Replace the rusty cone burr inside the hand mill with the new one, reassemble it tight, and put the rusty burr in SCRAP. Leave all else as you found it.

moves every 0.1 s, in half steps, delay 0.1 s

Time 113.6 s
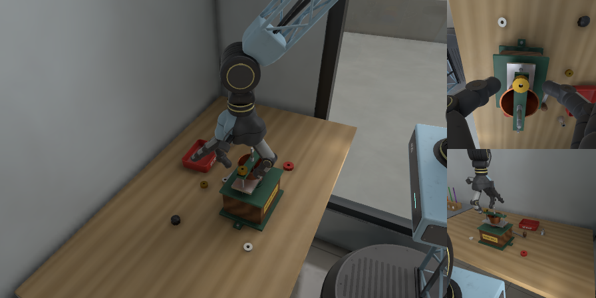C539 R505641405500600500412500548062t500457669i530625657m500542671r470622659e592495403

hold
Rt500502497m500498497r500503498
R500502500t500506491m500495493
Rm500495492
R500502500t500503494m500495493
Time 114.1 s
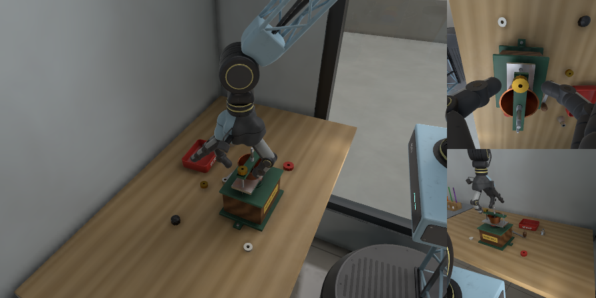C539 R505641405500600500412500548054t500460664i530625657m500538666r470624658e591495403

R500502500m500496496
Rt500500499m500495498
R500502500t500501498m500496499
Rt500502499m500496499
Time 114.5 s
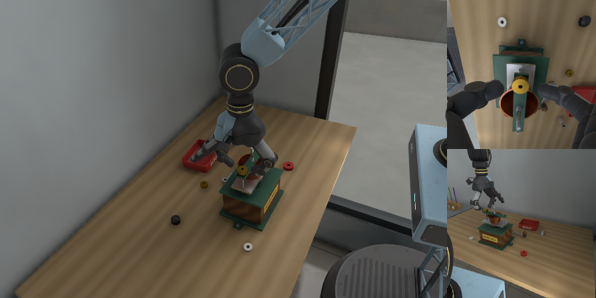C539 R505641405500600500412500548046t500463659i530625657m500532661r470625657e591495403

Rt500503500m500495500
R500500500500506500500t500503501m500495500
R501500501500536500500t500503500m500495500
R501500501500570500500t500504500m500495500
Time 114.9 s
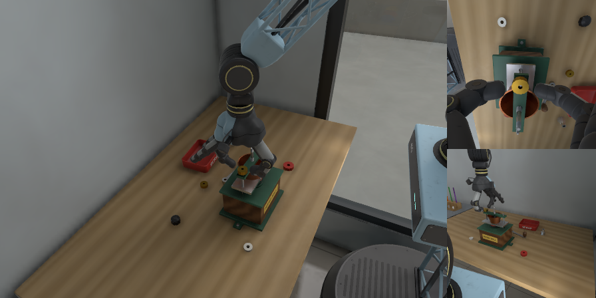C539 R505641405500600500414500551038t500466658i530625657m500527660r470625657e591495402

R501500501500590500500t500506500m500495500
R501500499500594500500m500495500
R501500501500592500500t500505500m500495500
R501500501500586500500t500504500m500495500
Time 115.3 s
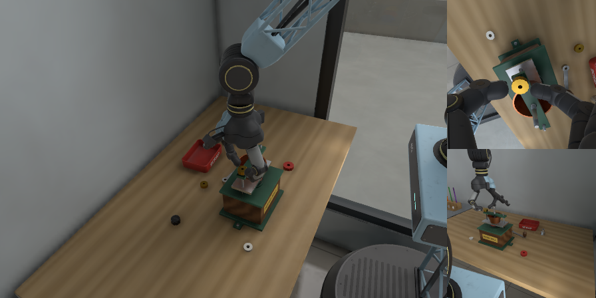C539 R505641405500600500466500594026t500471658i530625657m500520660r470625657e591495398

R501500501500556500500t500504500m500495500
R500500500t500504500m500495500
Rt500505500m500499500
R500500500500496500500t500505500m500500499
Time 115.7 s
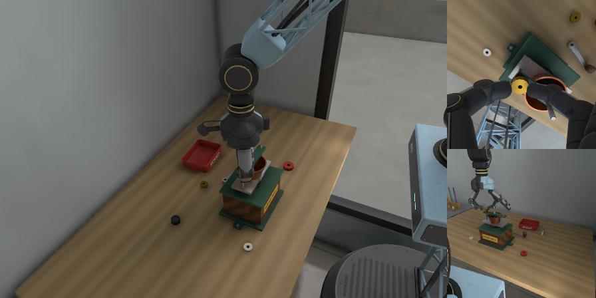C539 R505641405500600500491500600019t500475658i530625657m500517661r470625657e591495396

Rt500505499
R500500500t500501499m500496499
R500500500500498500500t500502498i500497502m500493497r500496504
R500500500500492500500i500495504r500493506
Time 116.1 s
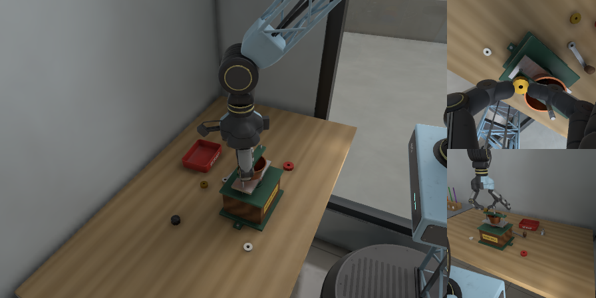C539 R505641405500600500489500599017t500478659i530625657m500518660r470625657e591495396

R500500500500462500500i500495504r500493506
R500500500500430500500t500503498i500492506m500493497r500494504
R499500499500408500500t500504498i500492506m500492497r500493505
R499500499500404500500i500492506m500491497r500492506
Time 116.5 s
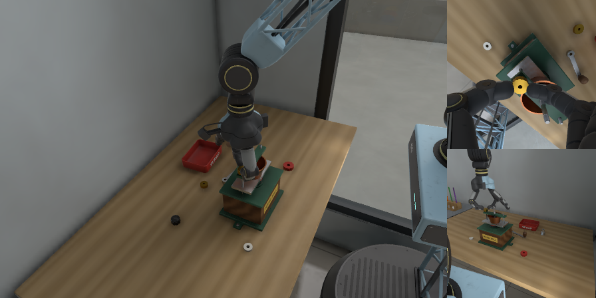C539 R505641405500600500458500591017t500477658i530617663m500517660r470616664e591495399

R500500497500404500500t500505497i500492505m500491496r500492505
R500500497500404500500i500492505m500490495r500492505
R500500497500404500500t500506497i500492505m500489495r500492505
R501500499500404500500i500492505r500492505
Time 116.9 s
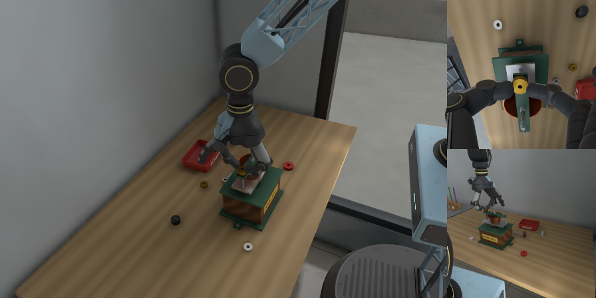C539 R504641405500600500410500544017t500477658i530607670m500517660r470607670e591495403

R501500499500404500500i500492505r500492504
R501500499500404500500
R501500499500404500500i500495502r500496502
R501500499500404500500i500498501r500496501
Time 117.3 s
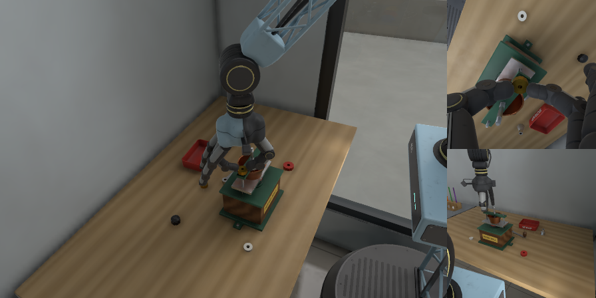C539 R504641405500600500402500478017t500477658i530599675m500517660r470598675e591495408

R501500499500424500500
R501496499500460500500i500498501r500498501
hold
R501496501
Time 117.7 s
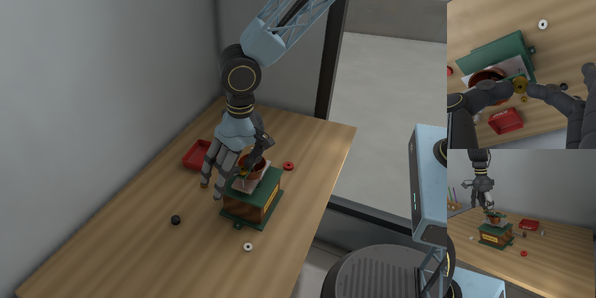C539 R504641404500600500421500439016t500477658i530596676m500517660r470595676e591495410

hold
hold
R500498500
R499496501
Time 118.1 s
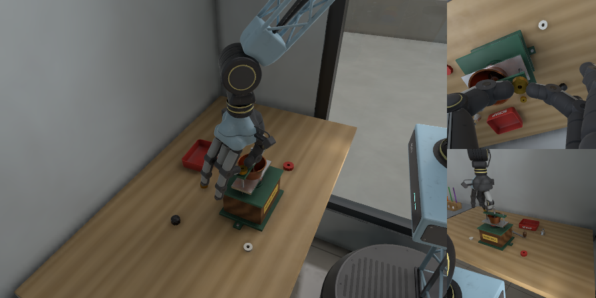C539 R505641404500600500420500439016t500477658i530595676m500517660r470595676e592495410

R499490501t500505497i500499500m500491495
R500486500
R500478500
R497476500m500491496
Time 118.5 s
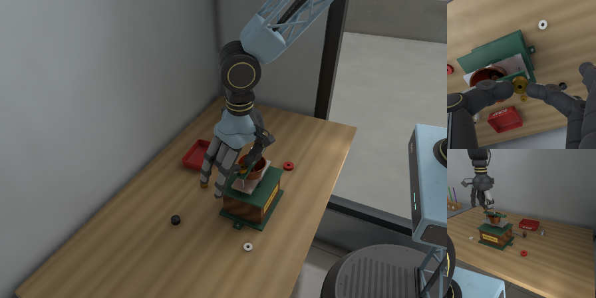C539 R504639404500600500420500440016t500477658i530594677m500516660r470595676e593495410

R489478503500506500500
R477488506500512500500
R455506512499524501500
R439524516499532501500
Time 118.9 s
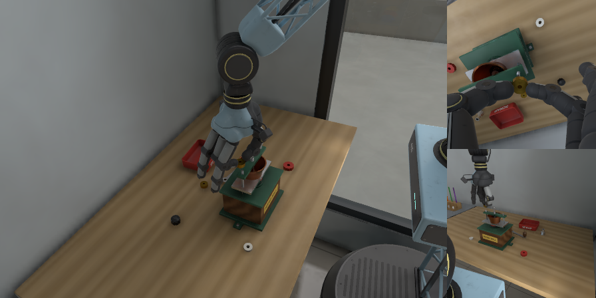C539 R501635405499600500417500444016t500477658i530594676m500516661r470595676e591495410

R427534518500538503500
R424536518500540503500
R424536518501542504500
R424542521500542506500
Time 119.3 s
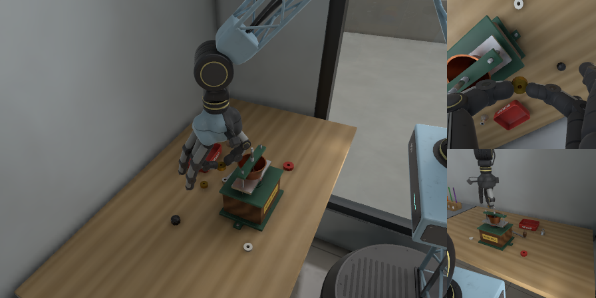C539 R487642409499600500405499468016t500477658i530594676m500516661r470595676e578503411

R425552519500540506500
R425564519499540504500
R428580519499538504500
R437594516499534504500
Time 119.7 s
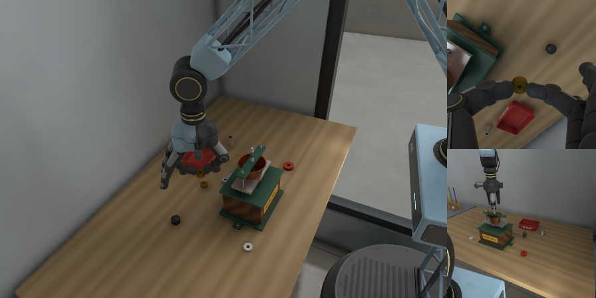C539 R470655413497600500400497500016t500477658i530594676m500516661r470595676e562514411

R449604512500526506500
R463610509501520504500
R479604504500512503500
R492592503
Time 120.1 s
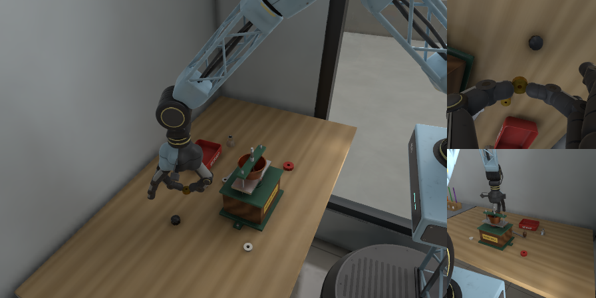C539 R462674415496600501401495514016t500477658i530594676m500516661r470595676e548527410

R497564503
R500540500500500503500
R501516499
hold
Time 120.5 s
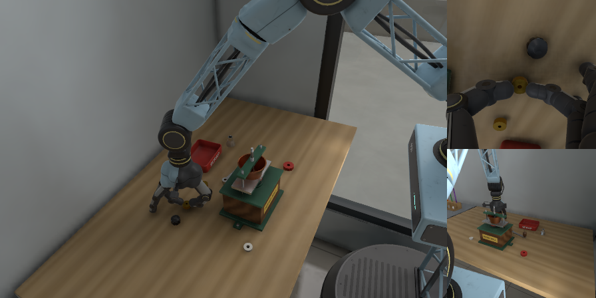C539 R461686415495600501401495515016t500477658i530594676m500516661r470595676e544532411

hold
R500502500
hold
Rt500502499m500495498
Rt500501500m500499500
Rt500499500m500501500
hold
Rt500498500m500502500
Rt500498500m500503500
Rt500494500i500502499m500506500r500502499
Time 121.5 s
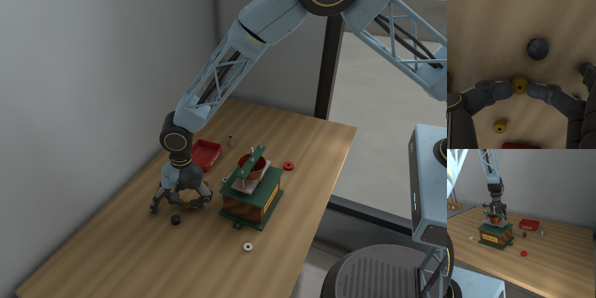C539 R461686415494600501401494515019t500476658i530594676m500518661r470595676e544533411

Rt500497500i500515492m500506500r500515492
R500486500t500499500i500521488r500517491
R500460500t500502500i500520488r500519488
R506426500i500516489r500515489
